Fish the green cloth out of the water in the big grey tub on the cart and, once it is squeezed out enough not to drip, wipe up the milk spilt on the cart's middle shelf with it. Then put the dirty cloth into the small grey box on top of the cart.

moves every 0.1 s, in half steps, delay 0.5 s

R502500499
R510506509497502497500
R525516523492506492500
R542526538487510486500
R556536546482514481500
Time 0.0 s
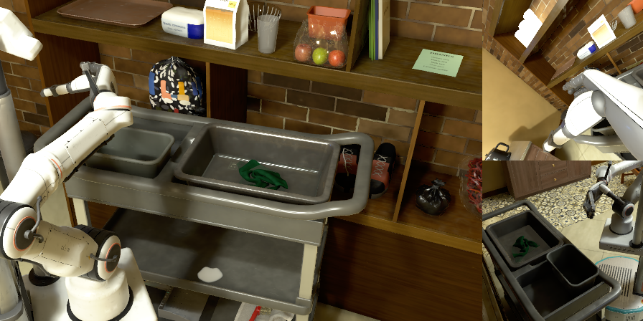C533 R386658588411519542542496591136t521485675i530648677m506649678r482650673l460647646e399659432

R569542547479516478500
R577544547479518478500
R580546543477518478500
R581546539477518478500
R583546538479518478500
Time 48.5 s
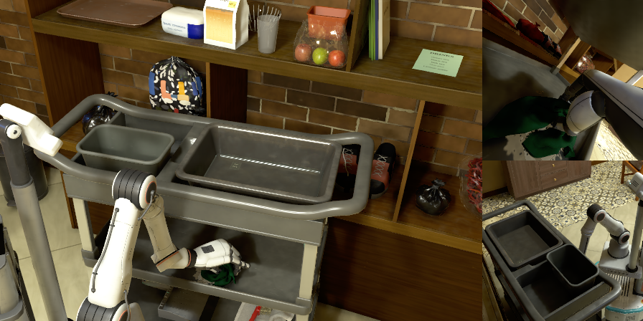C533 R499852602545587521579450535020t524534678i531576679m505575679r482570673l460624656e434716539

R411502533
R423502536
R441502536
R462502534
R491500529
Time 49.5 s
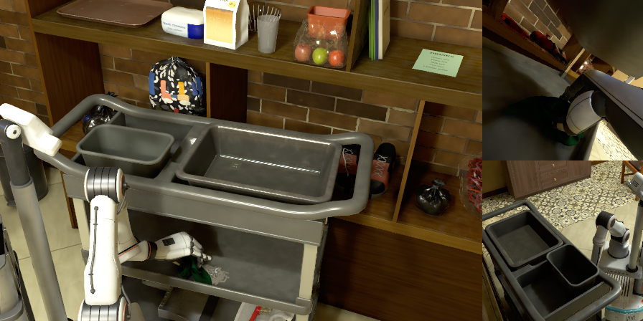C533 R466852613546587520579450535020t524534677i530576679m505575679r482570673l460624656e414718544

R596500471
R590500465
R576500460
R560500460
R534500465
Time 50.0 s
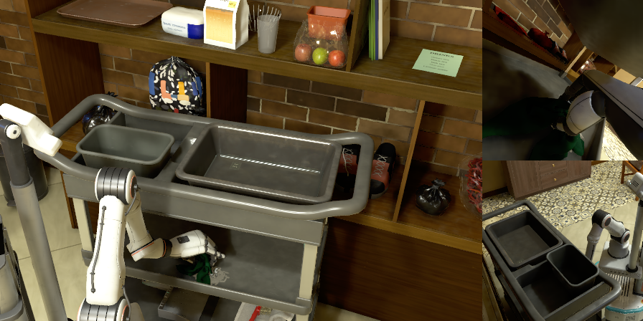C533 R483853613545587520579451536020t524534677i531576679m505575679r482570673l460624656e425718543

R507500471
R479500476
R456500487
R430500499
R415502509
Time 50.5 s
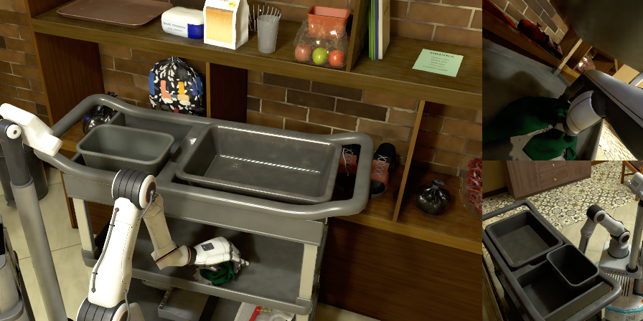C533 R501853604545587520579451536020t524534677i531576679m505575679r482570673l460624656e436717539

R404502519
R402502528
R407502534
R418502537
R437500537
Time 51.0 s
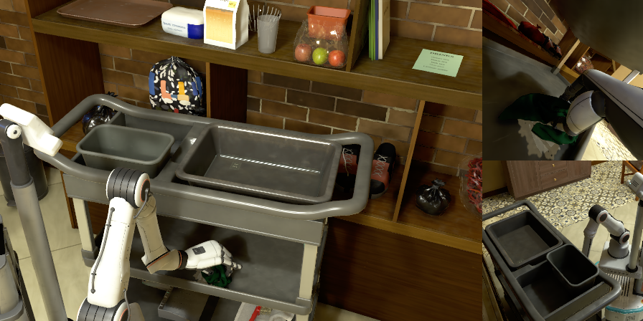C533 R488852602546586521579450535020t524534677i531576679m505575679r482570673l460624656e428716540

R462500534
R481502524
R491500510
hold
hold
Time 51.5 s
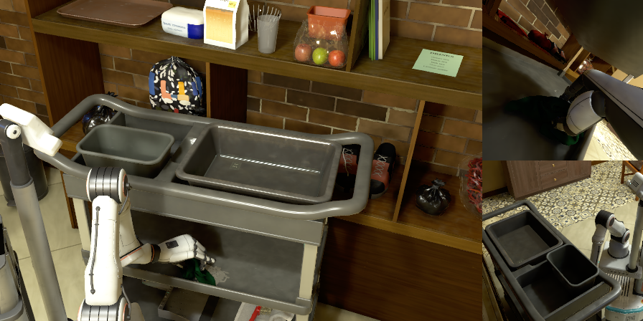C533 R467853609546586520579449535020t523534677i530576679m505575679r482570673l460624656e416717543

hold
hold
R500500502
R513500507
R530500512
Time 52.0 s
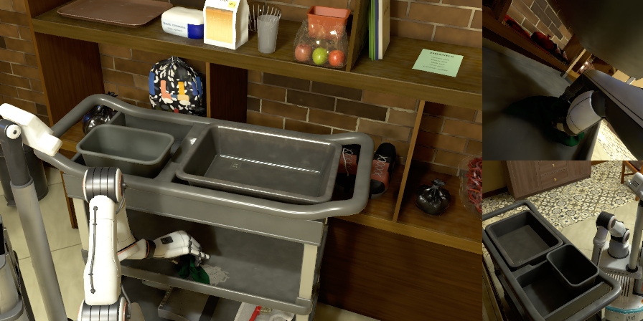C533 R464853613546587520579450535020t523534677i530576679m505575679r482570673l460624656e413718544

R552500507
R570500500
R584500488
R592500478
R590500470
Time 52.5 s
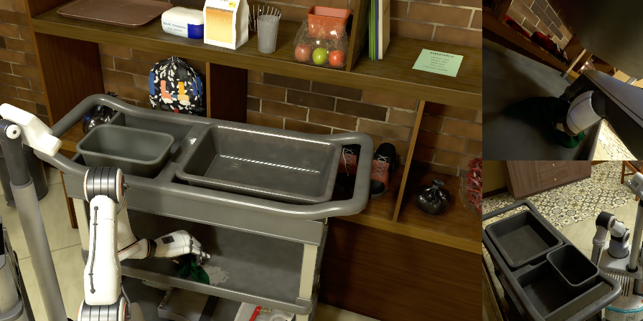C533 R466853615545587520579450536020t524534677i530576679m505575679r482570673l460624656e415718545

R586500464
R568500462
R549500461
R527500466
R506500470
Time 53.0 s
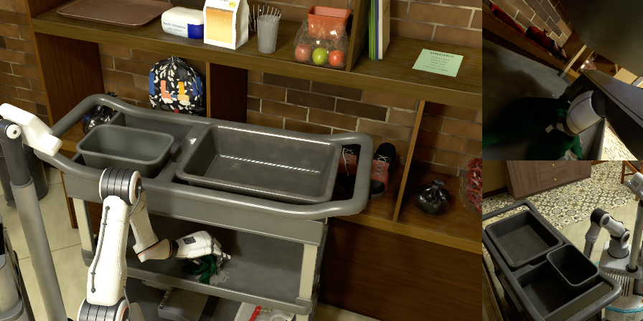C533 R488853612545587520579451536020t524534677i531576679m505575679r482570673l460624656e428718543

R476500479
R454500486
R434500500
R421502509
R413502519
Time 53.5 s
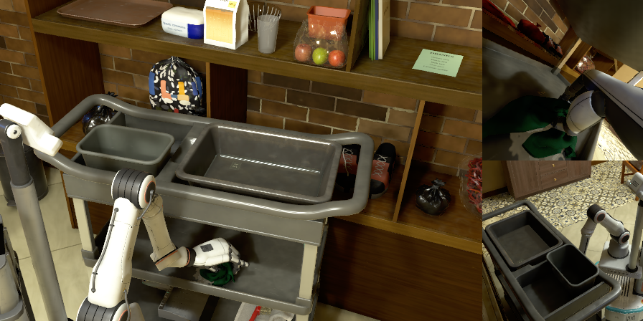C533 R499852603545587521579451536020t524534677i531576679m505575679r482570673l460624656e435716539

R409502526
R417502532
R427502535
R447502536
R469502533
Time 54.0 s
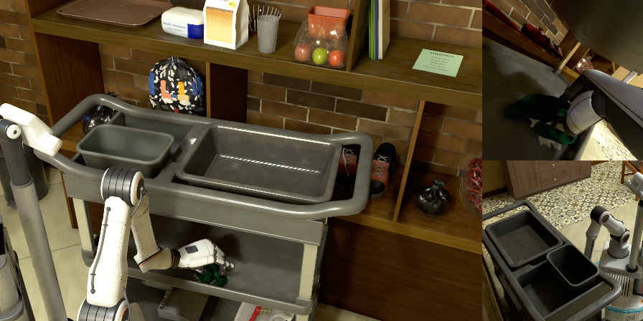C533 R482852604546586521579450535020t524534677i531576679m505575679r482570673l460624656e424716541

R497500528
R522500520
R547502508
R568500499
R584500488
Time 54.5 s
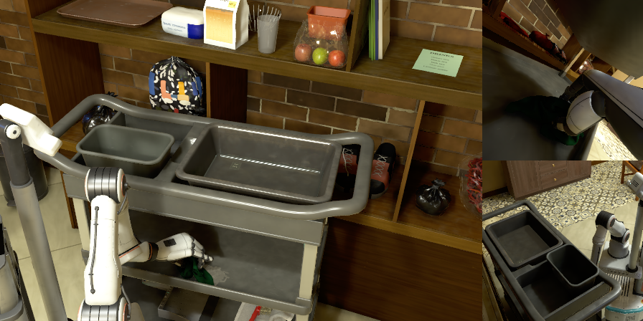C533 R466853612546586520579450535020t523534677i530576679m505575679r482570673l460624656e414718544

R590500478
R592500470
R588500463
R572500461
R553500462
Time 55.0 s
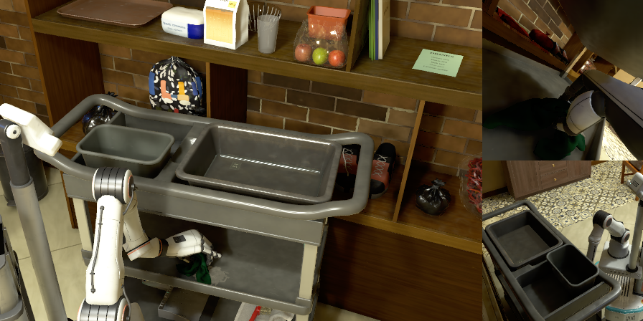C533 R479853614545587520579451536020t524534677i531576679m505575679r482570673l460624656e422718544

R529500466
R504500470
R474500479
R451500489
R430500500
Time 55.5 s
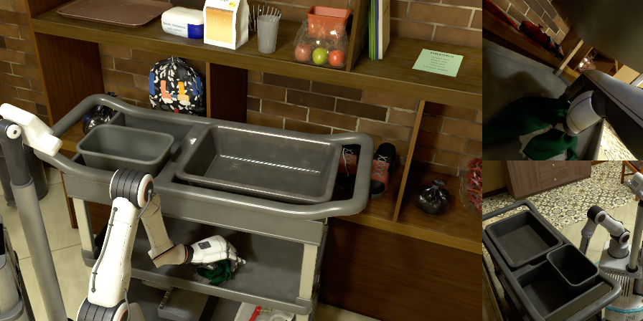C533 R500853606545587520579451536020t524534677i531576679m505575679r482570673l460624656e435717540

R413500511
R404502521
R402502528
R410500535
R420502537
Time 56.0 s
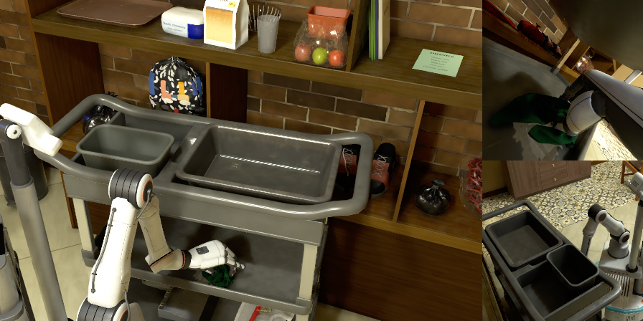C533 R492852601546587521579450535020t524534677i531576679m505575679r482570673l460624656e430716540

R442502539
R464500534
R482500520
hold
hold
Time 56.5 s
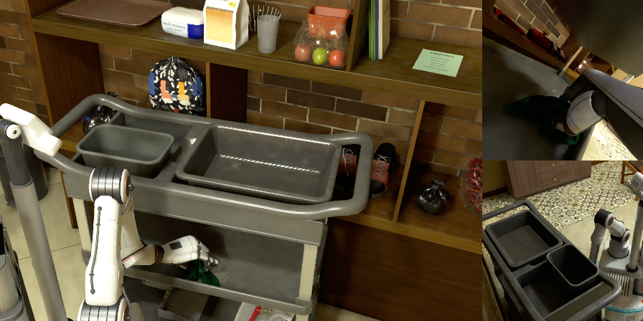C533 R468853609546586520579450535020t523534677i531576679m505575679r482570673l460624656e415717543

hold
hold
hold
R496480493507502496500
R493458486513506491500
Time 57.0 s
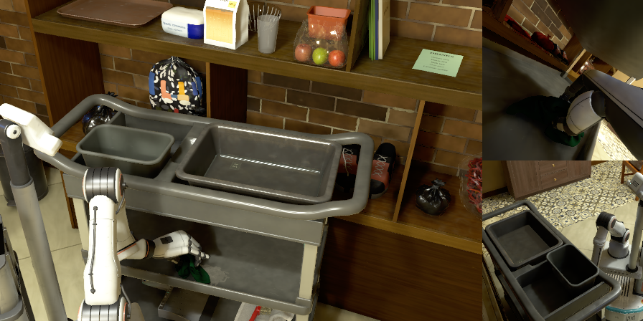C533 R464853614546587520579450535020t523534677i530576679m505575679r482570673l460624656e413718544

R488438481520508487500
R488428476523510483500
R485422469526512480500
R480422464528512480500
R471422451528514480500
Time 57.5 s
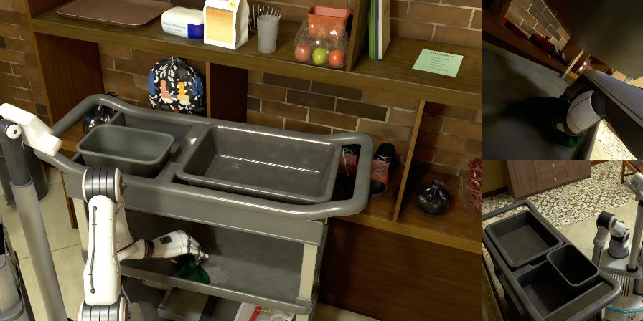C533 R463848612549584523578446531021t523534677i531576679m505575679r482570673l460624656e411717543

R465426443526514480500
R459430434523516481500
R456436431519516484500
R454436430512516487500
R457432433506514491500
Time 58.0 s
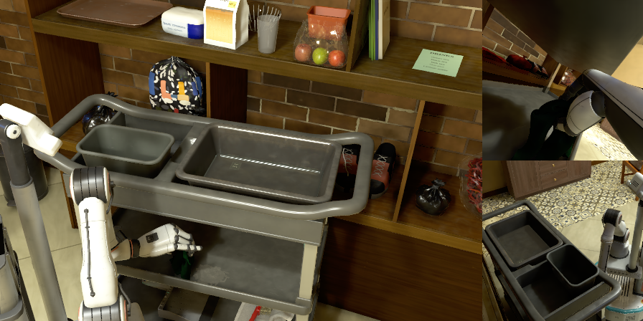C533 R459827604565568535570429509020t521534677i531576679m505575680r482570673l460624656e405713536

R461422442503514497500
R466412456498512500500
R473404468493510504500
R481396477492508508500
R492394483492504508500
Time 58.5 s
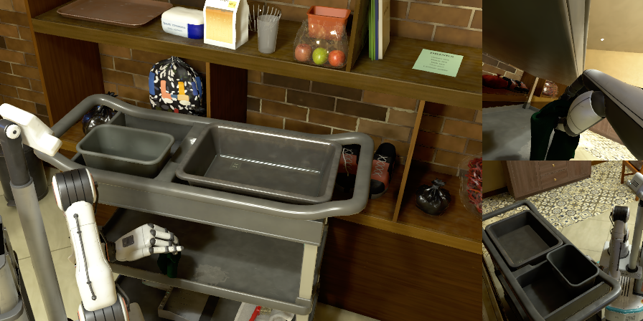C533 R448810588576554535560421491020t520535677i531576679m505575680r482570673l460624656e398709528

R497390489492500506500
R502388492495498505500
R505390495495496503500i499493498
R507390498495494503500
R507390498495494503500
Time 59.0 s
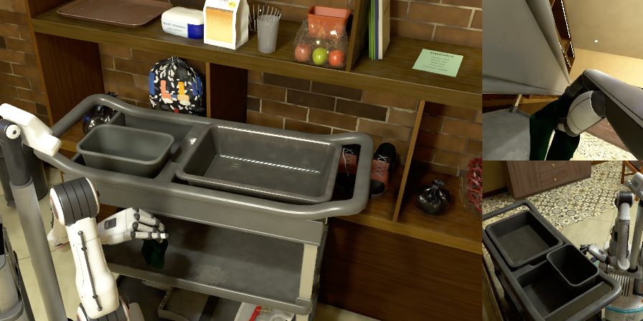C533 R440783577576560526563423491020t519535677i531576679m505575680r482570673l460624656e410698497

R507390498496494501500
R506390500499494498500
R506392501499492496500
R505392503499492496500
R502394507500492494500
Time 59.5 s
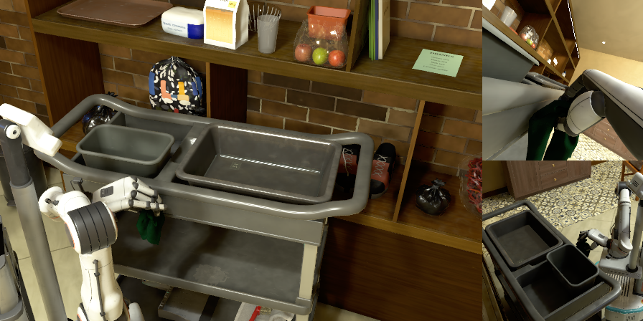C533 R441754576571565525568427499020t521534677i530576679m505575679r482570673l460624656e425699474

R498394514500492492500
R495398526503492488500
R492404537503492486500
R487414552502492486500
R481428565502492486500
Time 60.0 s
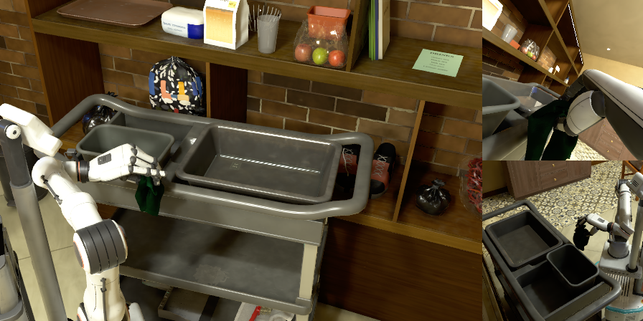C533 R442725577571564528566425505020t522534677i530576679m505575679r482570673l460624656e430701465

R477446581502492486500
R475466591501492488500
R471490598500492494500
R469512595498494501500
R466532590494494507500
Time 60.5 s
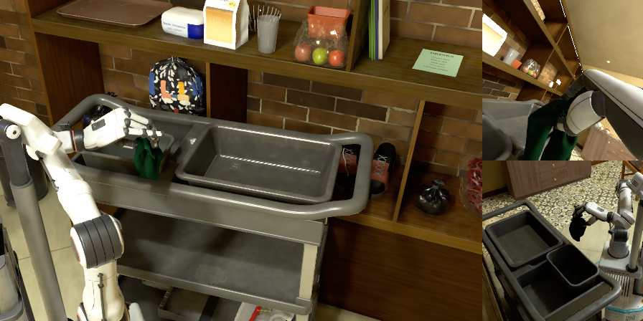C533 R439700590575557533557419509019t523535677i530576679m505575679r482570673l460624656e426699471

R464548582493494511500
R465562573493494513500
R464572567492494516500
R467580557491496518500
R469584548489496520500
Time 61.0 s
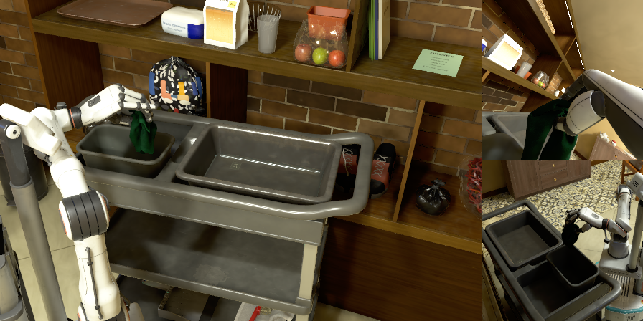C533 R431699615575557534556418515019t524535677i530576679m505575679r482570673l460624656e414697492

R475592539488498522500
R482596528488500522500
R491596518488502522500
R498586510487504519500
R501568504490504516500
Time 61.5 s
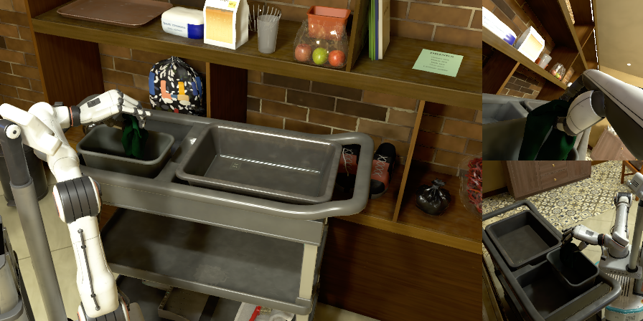C533 R421719632565570530566429523019t524534677i530576679m505574679r482570673l460624656e406700508

R502552500492504514500
R502524499496502509500
hold
R500498498
hold
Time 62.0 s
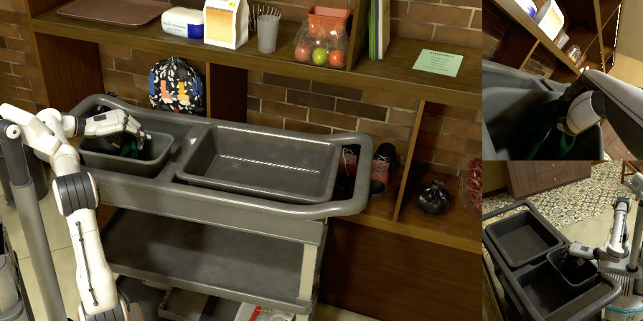C533 R418743637553583520578444528019t523534677i530575679m505574679r482570673l460624656e403703516

R500498498
hold
hold
R502498499
hold
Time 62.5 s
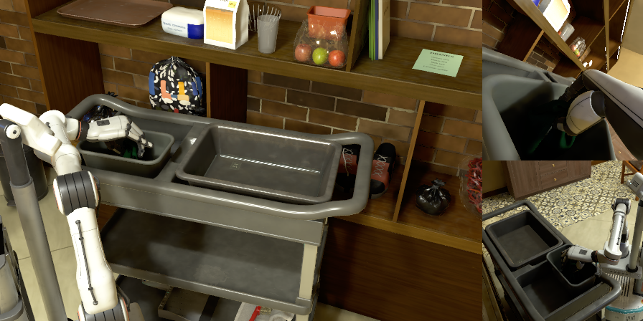C533 R418747637550585518580447528019t523534677i530575679m505574679r482570673l460625656e403703517

hold
hold
hold
Rl501503499
Rt499509498i500500499m500502499r500505501l501500500
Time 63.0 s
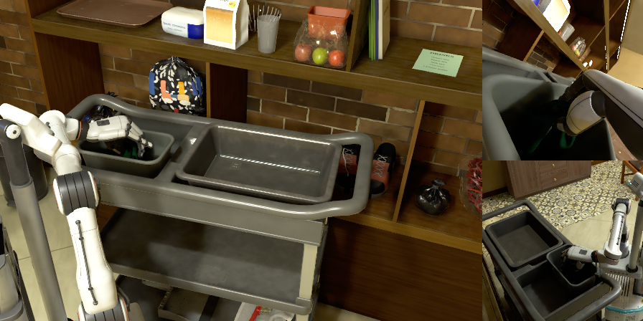C533 R418747637550585518580447528019t523534677i530575679m505574679r482570673l460625656e403703517

Rt498501499i500521502m500518500r498518503l501493500
Rt498493499i500526500m501526501r498537503l503482500
Rt498491500i499523499m501529500r500526500l501490500
Rt499491500i499517498m501519498r501513498l499499499
Rt500495499i500508498m500509498r501505499l499502499
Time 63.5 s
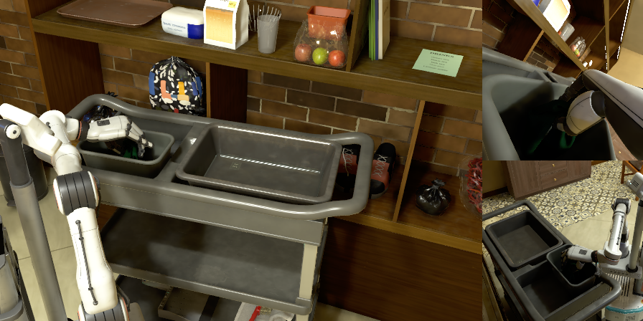C533 R418747637550585518580447528020t523534677i530576679m505575679r482571673l460624656e403703517

Rt500497499i500503499m500501499r501506498l500499499
hold
Rr500503499
Rt500501500r500501500
hold
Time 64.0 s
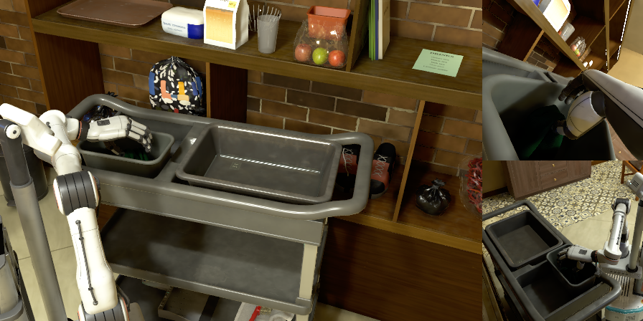C533 R418747637550585518580447528063t521524677i530608678m506609678r482602674l460613656e403703517

Rt500502500
Rt500499501i500503500m500503500r500503500l500503500
R500482498500498498500t500492501i500509500m500509500r500509500l501508500
R500460498501498494500t500485500i500514500m500514500r500514500l500514500
R501438496504498491500t501479499i500516500m500516500r500517500l501512500
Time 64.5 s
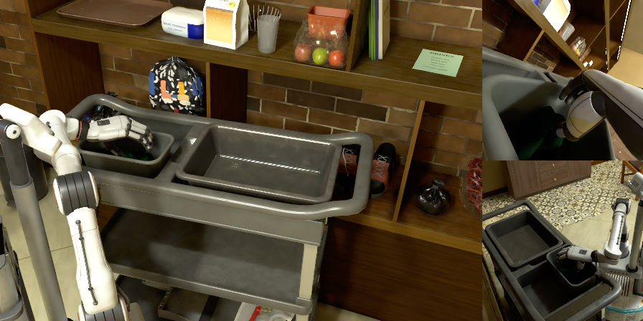C533 R418747637550585518580447528063t521523676i530607678m506608678r482608673l461611655e403703517

R501426496504496491500t501482499
R502418499504494491500t501488499l501503499
R504418499505496489500r500501500l500504499
R504418499503496488500t499500500
R504420499502496490500t500504500
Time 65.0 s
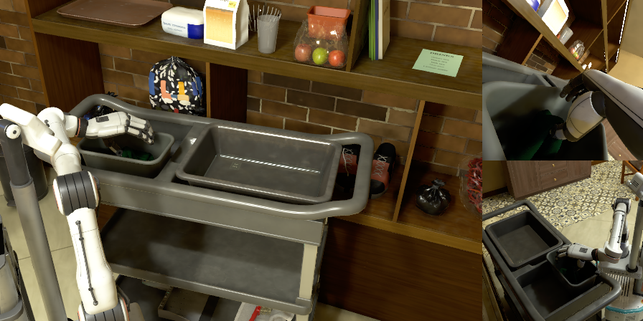C533 R418740637553583520578444528092t521508676i530621678m506622678r482622673l461625655e403703516

R507420498504496491500t500508501
R507426498504498491500t500507501
R505438497504498491500
R504450499504498493500t500502500
R504470499
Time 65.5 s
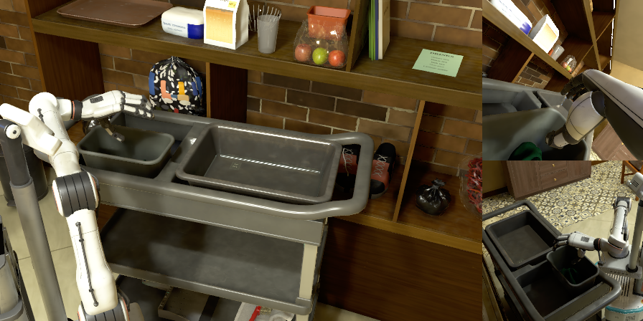C533 R419717637559577524571436530107t521498676i530627678m506627678r482628673l461630654e404702514

R502490499
hold
hold
hold
hold
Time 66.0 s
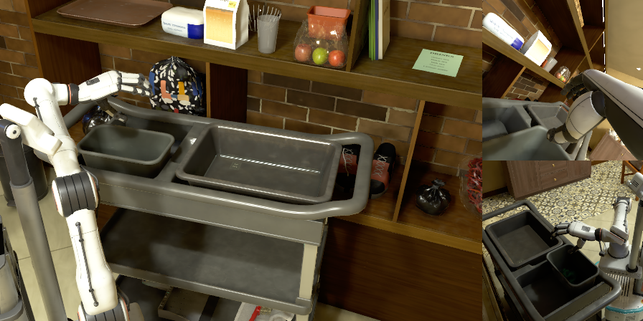C533 R420702637563572528566431529100t522505676i530627678m506627678r482628673l461630654e404702514

hold
hold
hold
hold
hold
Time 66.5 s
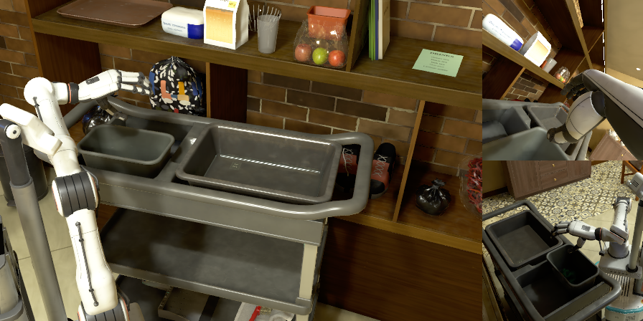C533 R420702637564572528566431529100t522505676i530627678m506627678r482628673l461630654e404702514

hold
hold
hold
hold
hold
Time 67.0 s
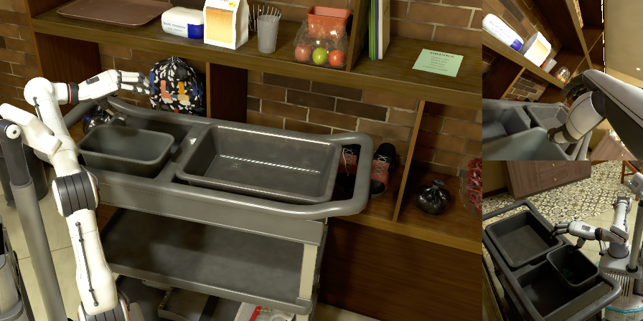C533 R420702637564572528566431529100t522505676i530627678m506627678r482628673l461630654e404702514

hold
hold
hold
hold
hold
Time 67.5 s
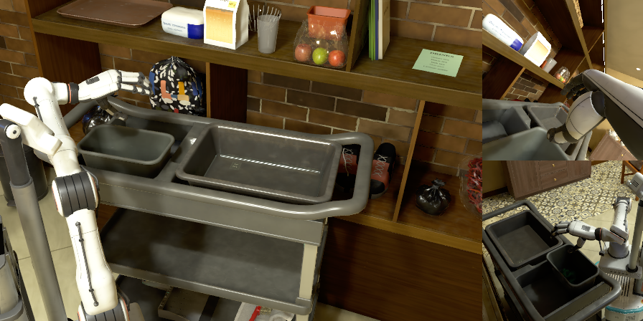C533 R420702637564572528566431529100t522505676i530627678m506627678r482628673l461630654e404702514

done
